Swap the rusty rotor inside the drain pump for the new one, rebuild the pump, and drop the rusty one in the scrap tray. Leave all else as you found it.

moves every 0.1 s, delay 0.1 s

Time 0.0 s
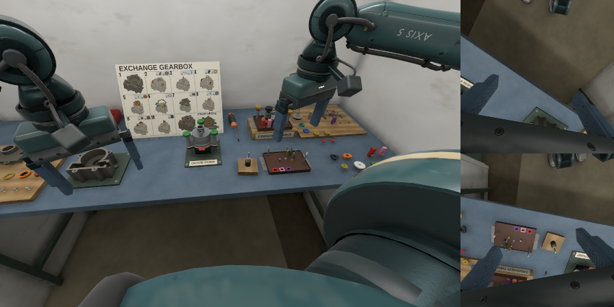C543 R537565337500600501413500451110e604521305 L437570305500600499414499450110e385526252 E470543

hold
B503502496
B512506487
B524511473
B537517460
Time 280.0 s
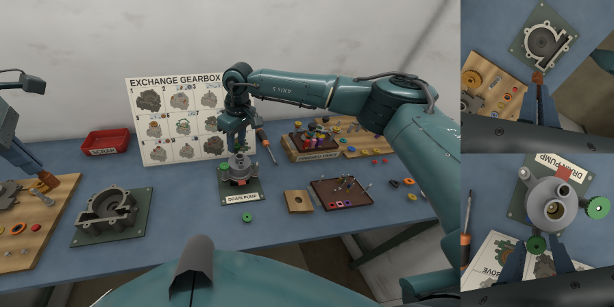C545 R502599355500600499432500427035e567542318 L402569307500600500555500416004e364532244 E491545

hold
hold
hold
R500501500
hold
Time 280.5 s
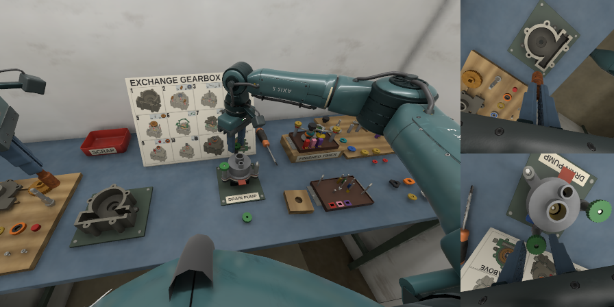C545 R502599355500600499434500425035e567542318 L402569307500600500555500416004e364532244 E491545

hold
hold
R500500500500524500465
R500500500500549499500
R500500500500561499500
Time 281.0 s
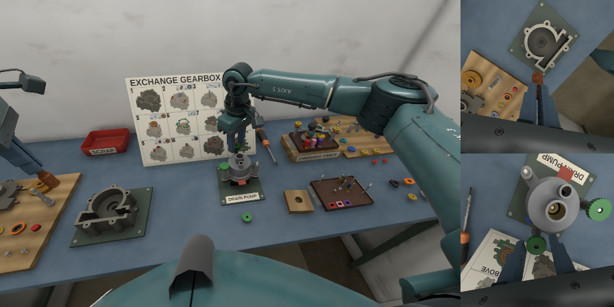C545 R502599355500600499425500433031e567542318 L402569307500600500555500416004e364532244 E491545

R499500499500561499500
R499500499500562499500
R499500499500562499500
R499500499500562499500
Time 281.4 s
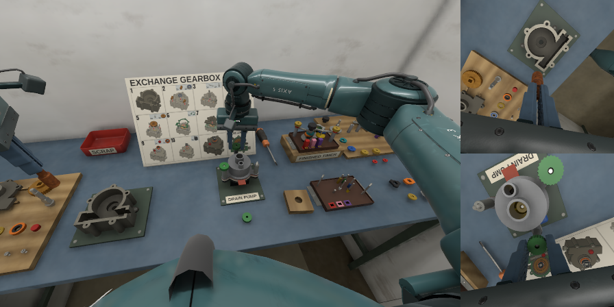C545 R502600355500600500401500514026e567542318 L402569307500600500555500416004e364532244 E491545

R499500499500562499500
R499500499499562499500
R499500499499562500500
R499500499499561500500
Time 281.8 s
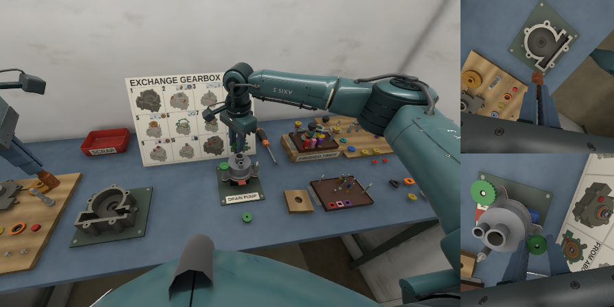C545 R502600355500600500449500586026e567543318 L402569307500600500555500416004e364532244 E491545

R499500500499561500500
R499500500499562500500
R499500500499562500500e498496501
R499500500499562500500
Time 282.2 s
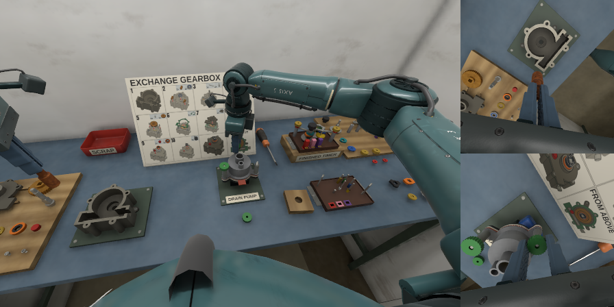C545 R502600355500600501533499594026e568543318 L402569307500600500555500416004e364532244 E491545

R499500500499562500500
R499500500499562500500
R499500500500562499500
R499500500500562499500
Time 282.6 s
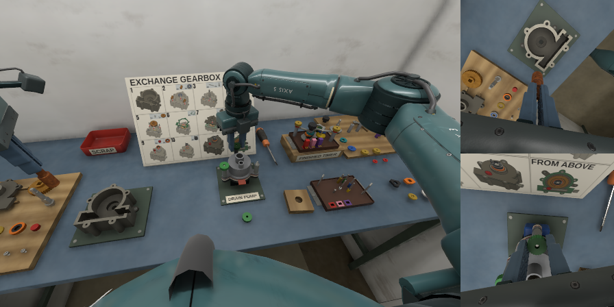C545 R502599355500600500594500534026e567542318 L402569307500600500555500416005e364532244 E491545

R499499500500562499500
R499499500500562499500
R500499500499562499500
R500499500499562499500
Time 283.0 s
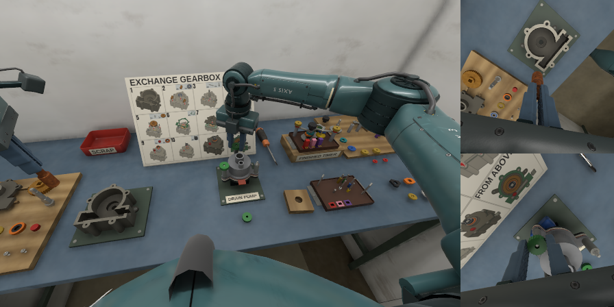C545 R502599355500600501586501449026e567542318 L402569307500600500555500416005e364532244 E491545

R500499500499562499500
R500499500499562499500
R500499500499557499500
R500499500499537499500
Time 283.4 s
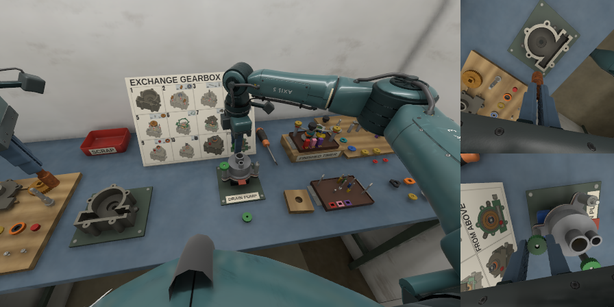C545 R502599355500600501515501401026e567542318 L402569307500600500555500416005e364532244 E491545

R500499500499515500500
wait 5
R500498500
hold
hold
R500498500500476501510
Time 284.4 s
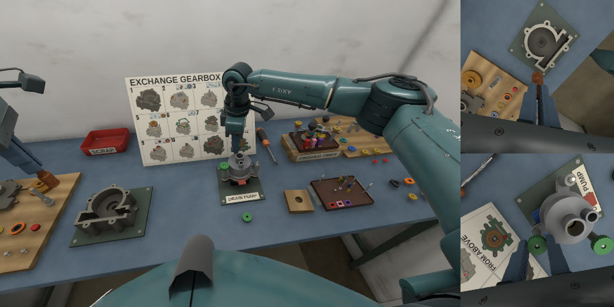C545 R502599355501600500482500402026e567542318 L402569307500600500555500416005e364532244 E491545

R500498500500451501509
R500499499499439500500
R500501499499438500500
R500501500500438500500
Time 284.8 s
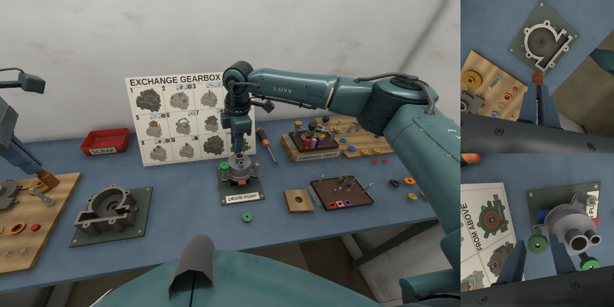C545 R502599355500600500536500407035e567542318 L402569307500600500555500416005e364532244 E491545

R500501500500438501500
R500501500500438501500
R500501500500438501500
R500500500500439500500
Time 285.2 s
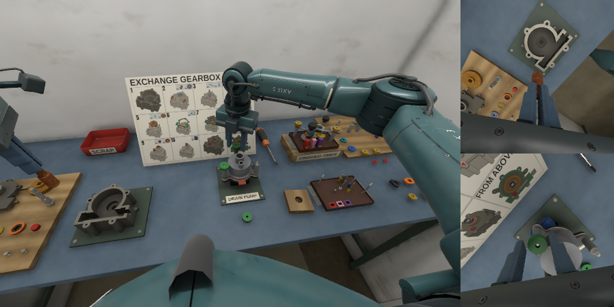C545 R502599355500600500595500469035e567543318 L402569307500600500555500416005e364532244 E491545

R500500500500439500500
R500500500500438501500e501495500
R500500500500438501500
R500500500500438501500
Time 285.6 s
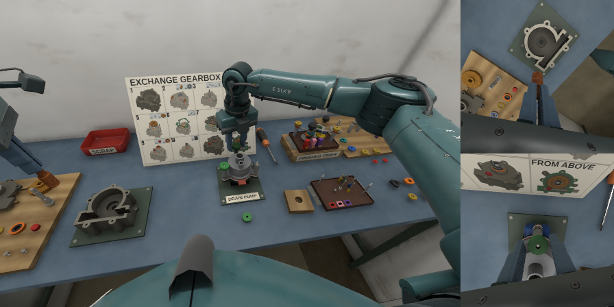C545 R502599355500600500585500553035e567542318 L402569307500600500555500416005e364532244 E491545

R500500500500438501500
R500500500500438501500
R500500500501438501500
R500500500501438501500
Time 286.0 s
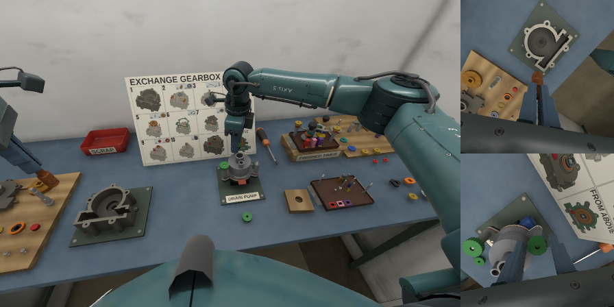C545 R502599355500600500512500599035e567542318 L402569307500600500555500416005e364532244 E491545

R500500500500438500500
R500500500500439500500
R500500499500438500500
R500500500500438501500
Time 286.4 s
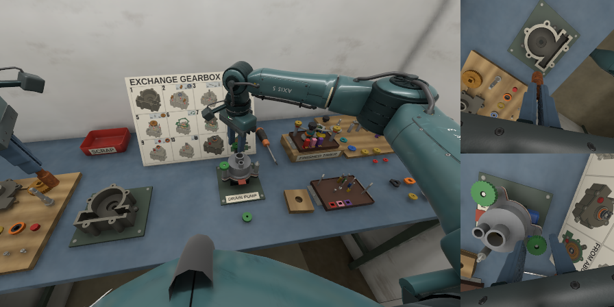C545 R502599355500600500431500573035e567542318 L402569307500600500555500416005e364532244 E491545

R500500500500438501500
R500500500500439500500
R500500500500438500500
R500500500500438500500
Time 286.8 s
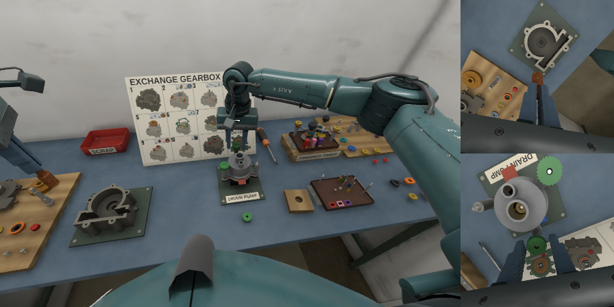C545 R502599355500600500400500493035e567542318 L402569307500600500555500416005e364532244 E491545

R500500500500442501500e500498500
R500500500500463501500
R500500500500485500500
hold
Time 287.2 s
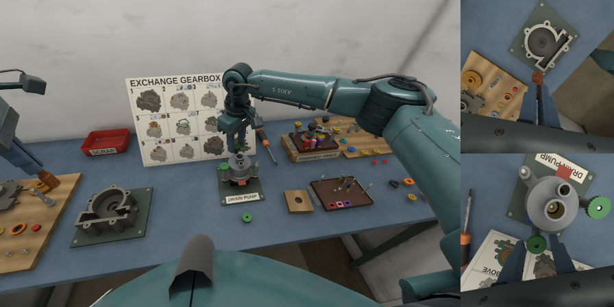C545 R502600355500600500432500427035e567543318 L402570307500600500555500416005e364532244 E491545

R500500500
hold
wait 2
R500501500
hold
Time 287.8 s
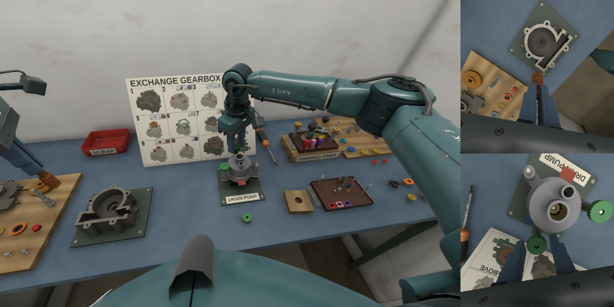C545 R502600355500600500434500425035e567543318 L402570307500600500555500416005e364532244 E491545

hold
hold
R500500500500525500465
R500500500500549500500
R500500500500561499500
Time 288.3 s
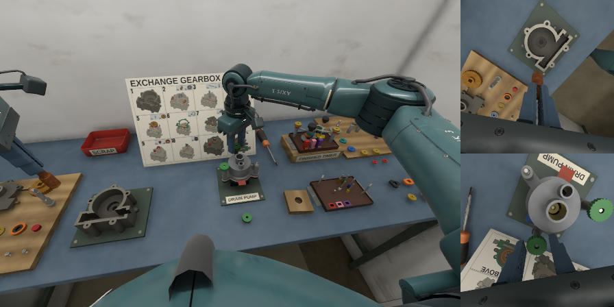C545 R502600355500600500425500433030e567543318 L402570307500600500555500416005e364532244 E491545

R500500499500562499500
R500500499500562499500
R500500499500562500500
R500500499500562499500e500497500 Le500501500
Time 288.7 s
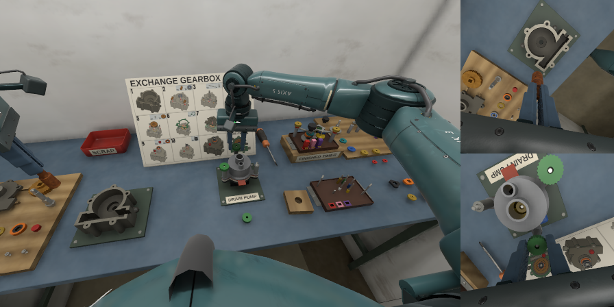C545 R502600355500600500401500515027e567543318 L402570307500600500555500416005e364532244 E491545

R499500499500562499500
R499500499499561499500
R499500499499562499500
R499500499499562499500
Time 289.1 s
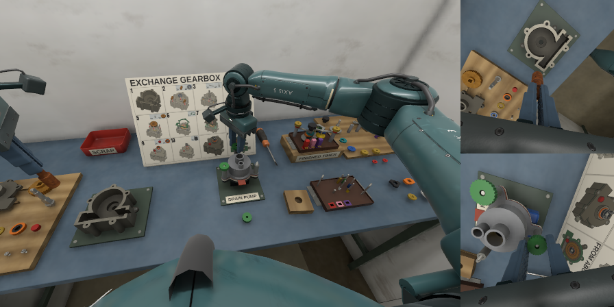C545 R502600355499600500449499586027e568543318 L402569307500600500555500416005e364532244 E491545

R499500499499562499500
R499500500499562500500
R499499500499562500500
R499499500499562500500
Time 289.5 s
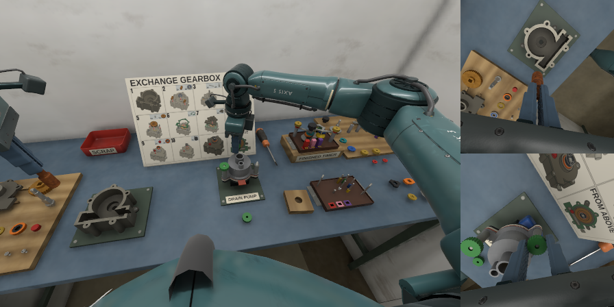C545 R502600355500600501534499594027e568543318 L402569307500600500555500416005e364532244 E491545

R499499500499562500500
R499499500500562500500
R499499500500562500500
R499499500499562499500e499496500
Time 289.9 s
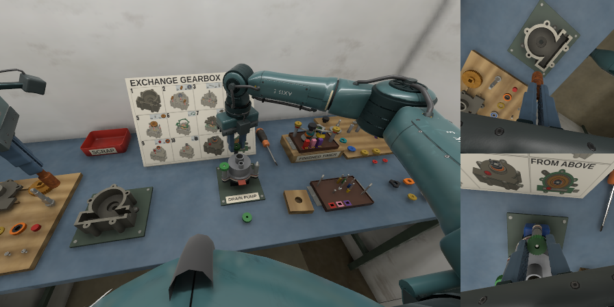C545 R502600355500600501594500533027e568543318 L402570307500600500555500416005e364532244 E491545

R500499501499562499500
R500499501500562499500
R500499501500562499500
R500499500500562499500
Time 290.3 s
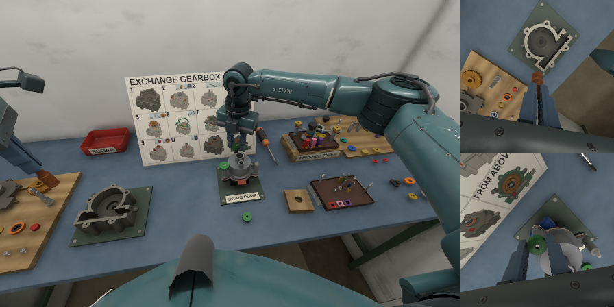C545 R502600355500600500586500448027e567542318 L402569307500600500555500416005e364532244 E491545

R500499500500562499500
R500499500499562499500
R500499500499557499500
R500499500499537499500
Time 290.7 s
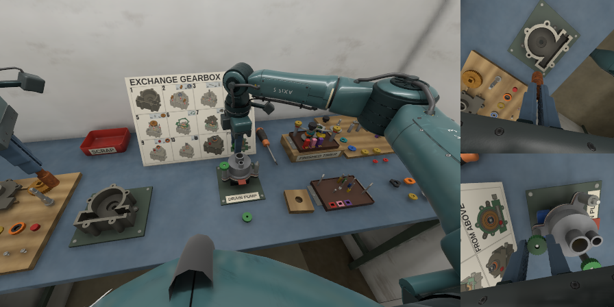C545 R502600355500600501514501401027e568542318 L402569307500600500555500416005e364532244 E491545

R500499500499515499500
hold
hold
hold
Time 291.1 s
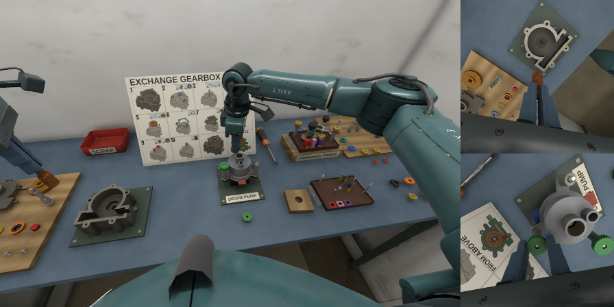C545 R502600355500600501481501402027e567542318 L402569307500600500555500416005e364532244 E491545

hold
hold
R500498500
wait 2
R500498500499476500510
R500498500499451500508
R500500499499439500500
R500501499500438501500
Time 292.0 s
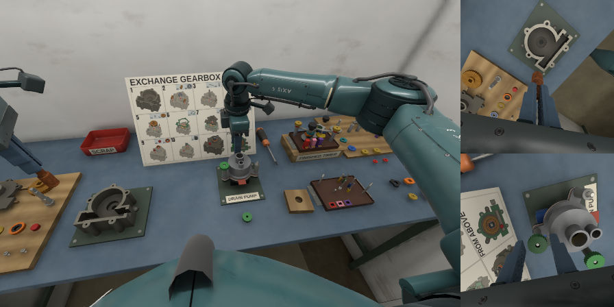C545 R502599356500600500525500403037e567542318 L402569307500600500555500416005e364532244 E491545

R500501500500438501500
R501500500500438500500
R500500500500438500500
R500500500500438501500
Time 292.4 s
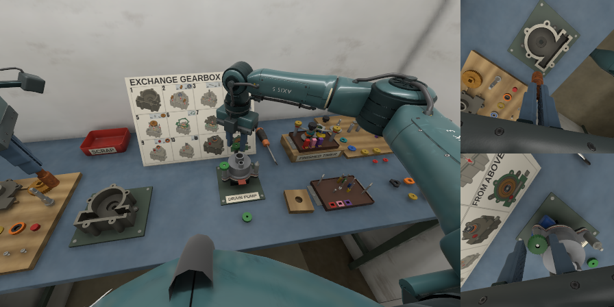C545 R502599355500600500591500458035e567543318 L402569307500600500555500416005e364532244 E491545

R500500500500438501500
R500501500500438501500
R500500500500438501500
R500500500500438501500e500497500
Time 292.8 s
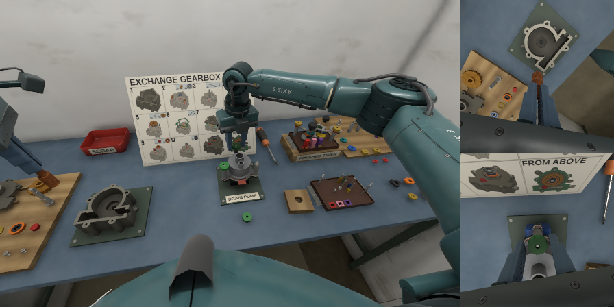C545 R502599355500600500590500544035e567543318 L402569307500600500555500416005e364532244 E491545

R500500500501438501500
R500501500501438501500
R500501500500438500500
R500499500500438500500
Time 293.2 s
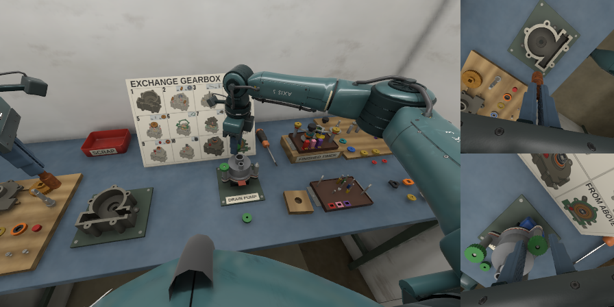C545 R502601355499600500523500597035e567543318 L402570307500600500555500416005e364532244 E491545

R500499500500438501500
R501499500500438501500
R500500500500438501500
R500500500500439500500
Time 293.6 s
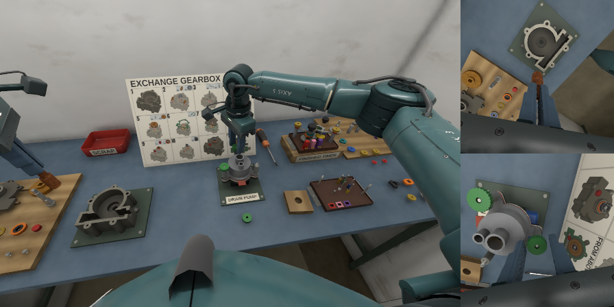C545 R502600355500600500439500580035e567543318 L402570307500600500555500416005e364532244 E491545

R500500500500439500500
R500500500500438501500
R500500500500438501500
R500500500500438501500
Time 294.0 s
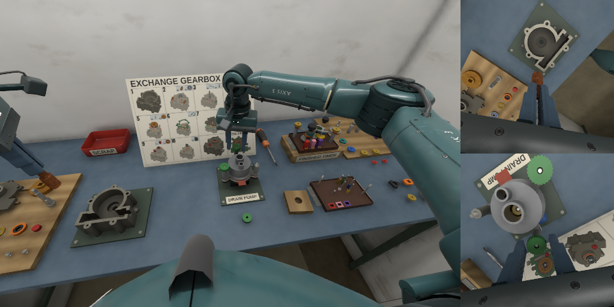C545 R502600355500600499400500504035e567543318 L402570307500600500555500416005e364532244 E491545

R500500500501438501500
R500500500500442501500
R500500500500463500500
R500500500500485500500
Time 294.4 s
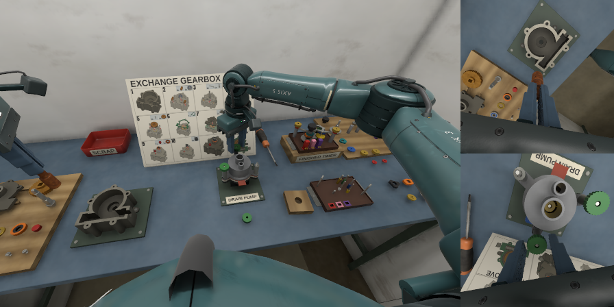C545 R502600355500600499430499429035e567544318 L402570307500600500555500416005e364532244 E491545

hold
hold
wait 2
R500501500
hold
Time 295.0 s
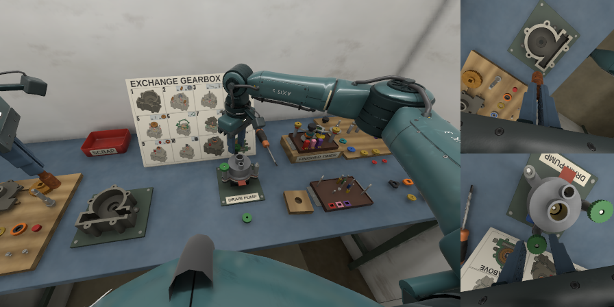C545 R502600355500600500434500425035e567544318 L402570307500600500555500416005e364532244 E491545

hold
hold
R500500499500523499465
R500500500500546499500
R500500500500557500500
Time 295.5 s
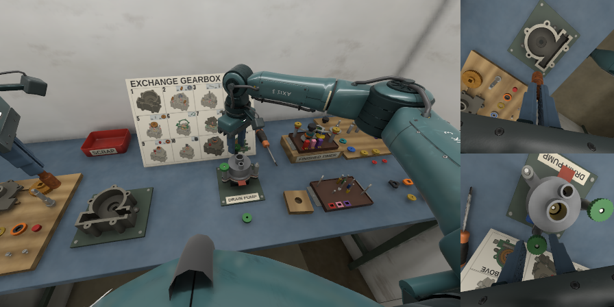C545 R502601355500600500426500433031e567544318 L402570307500600500555500416005e364532244 E491545

R499500500500558500500e501496500
R499500500500559500500
R499500500500559500500
R499500500500559499500
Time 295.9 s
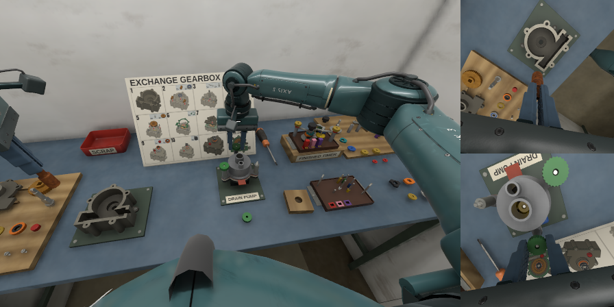C545 R502600355500600500400500509026e567542318 L402569307500600500555500416005e364532244 E491545

R499500500500558499500
R499500500500558499500
R499500500499558499500
R499500500499558500500
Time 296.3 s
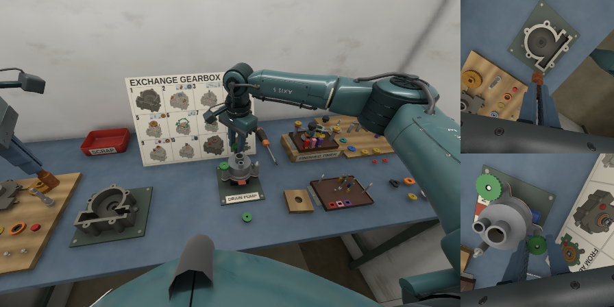C545 R502600355500600500440499580026e567542318 L402569307500600500555500416005e364532244 E491545

R499500500499559500500
R499500500499559499500
R499500500499559499500
R499499500500558500500
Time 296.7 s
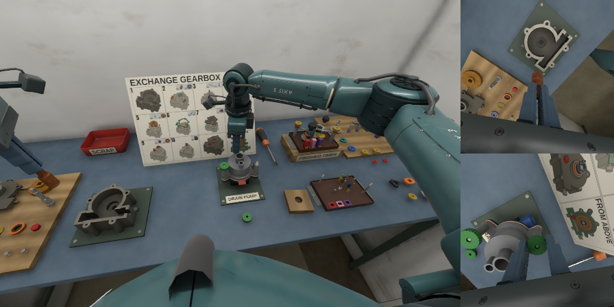C545 R502600355500600500519500598026e567542318 L402569307500600500555500416005e364532244 E491545

R499499500500555500500
R499499500500543500500
R499499500500529500500
R499499500500521500500
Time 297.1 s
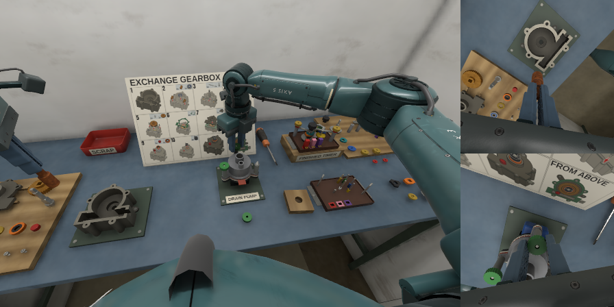C545 R502600355500600500580500560026e567543318 L402569307500600500555500416005e364532244 E491545

R499499500500519500500
R499499500500519500500
R499499500500518500500
R499499500500514500500
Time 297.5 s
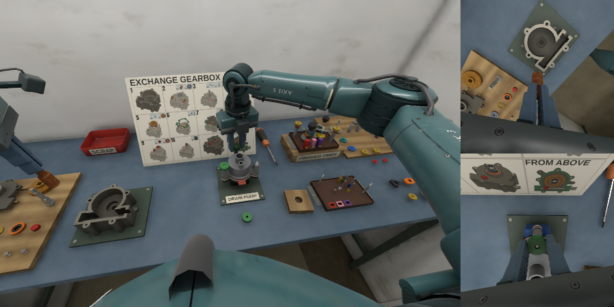C545 R502600355500600500594500534026e567543318 L402569307500600500555500416005e364532244 E491545

R499499500500510500500
R499499500500508500500
R500500500500499500500
hold
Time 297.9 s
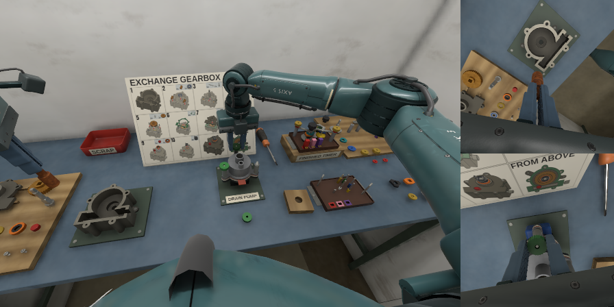C545 R502600355500600501598500519026e567543318 L402569307500600500555500416005e364532244 E491545

hold
hold
hold
R500500500500499500512
hold
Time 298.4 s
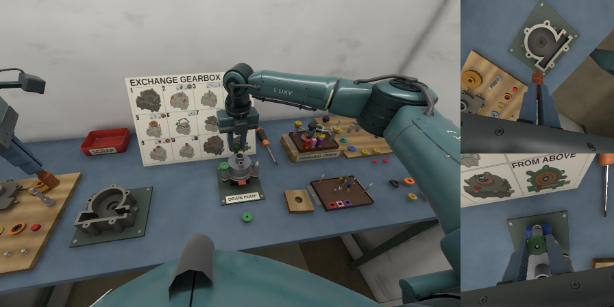C545 R502600355500600500598500522026e568543318 L402569307500600500555500416005e364532244 E491545

hold
R500500500500499500500
R500498500
R500491500
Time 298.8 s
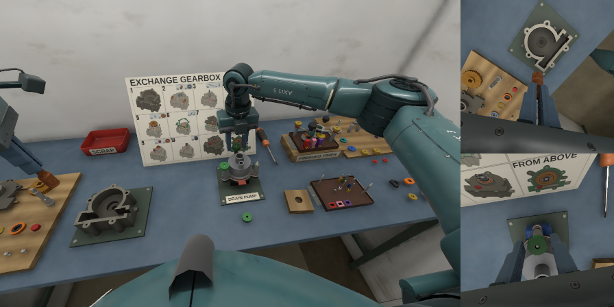C545 R502600355500600500597500523038e568543318 L402569307500600500555500416005e364532244 E491545

R500484498500497500500
R501481489500487500500
R503483478500476500500
R506490463500468500500
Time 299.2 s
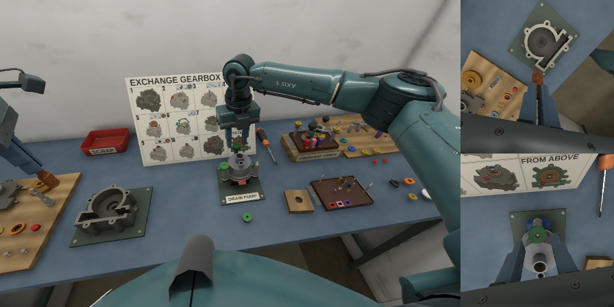C545 R502594352500600501594500534038e569540318 L402569307500600500555500416005e364532244 E491545

R508498451500465500500
R509503445499463500500
R509506445499462500500
R508511449499461500500
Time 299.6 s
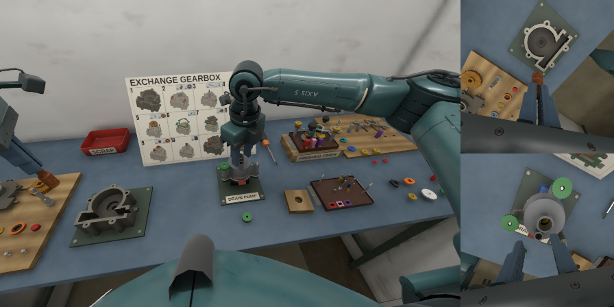C545 R505593333500600501565500576038e577540315 L402569307500600500555500416005e364532244 E491545

R507517454499461500500
R506525461499461500500
R504531468499461500500e504512498
R504538476499461500500
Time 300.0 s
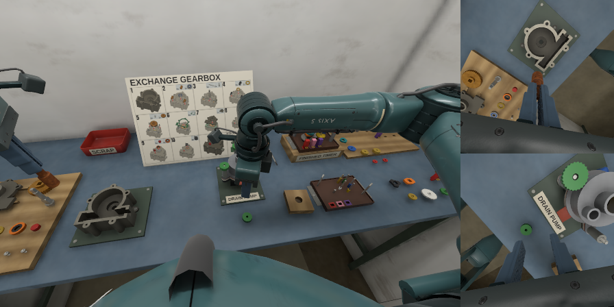C545 R508601315500600500514500599038e583544313 L402569307500600500555500416005e364532244 E491545

R503541483500462500500
R502538491500469501500
R500529496500478501500
R500516499500488500500
